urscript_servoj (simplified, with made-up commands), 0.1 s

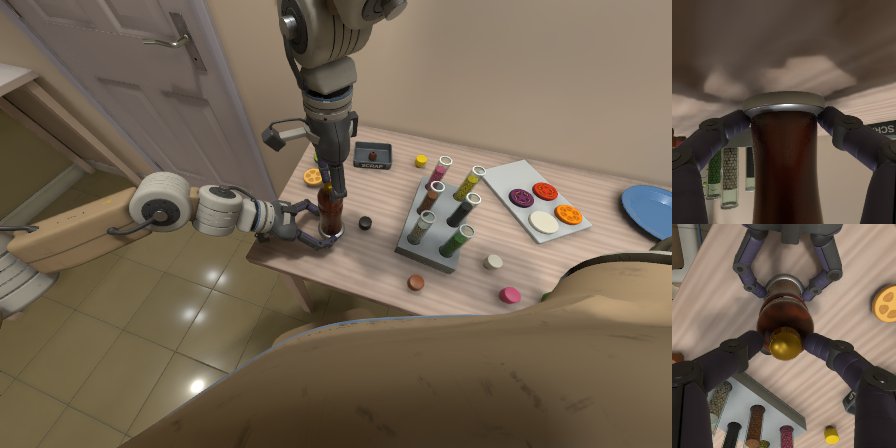R joints 146 -2 -133 108 -32 40 -161, 345 -90 157, 0 0 -100, 100 2 0, 29, tips 0 -23 146, 0 23 147. L joints 68 19 -86 99 -39 -6 -26, 345 -81 17, -1 -79 -62, 100 -1 1, 50, tips 0 33 145, 0 -33 146. Torso joints 468. Base. Head -18 59. Camera 88 -20 472, 49 -16 -86, -30 -95 0
right: servoj([2.5559, -0.0323, -2.3261, 1.8849, -0.5513, 0.6995, -2.8154])
right: rq_move(195)
right: set_thumb([0.000, -0.023, 0.146])
right: set_index([0.000, 0.023, 0.147])
left: servoj([1.1803, 0.3345, -1.4963, 1.7260, -0.6810, -0.0974, -0.4482])
left: rq_move(154)
left: set_thumb([0.000, 0.033, 0.145])
left: set_index([0.000, -0.033, 0.146])
set_torso([0.468])
set_base([0.000, 0.000, 0.0000])
set_head([-0.3081, 1.0311])

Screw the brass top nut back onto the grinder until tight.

right: servoj([2.5563, -0.0359, -2.3260, 1.8822, -0.5537, 0.7035, -2.8155])
left: servoj([1.1773, 0.3314, -1.5001, 1.7192, -0.6816, -0.0990, -0.4512])
left: rq_move(163)
left: set_thumb([0.000, 0.032, 0.145])
left: set_index([0.000, -0.029, 0.145])
set_base([0.000, 0.000, 0.0002])
set_head([-0.3082, 1.0294])
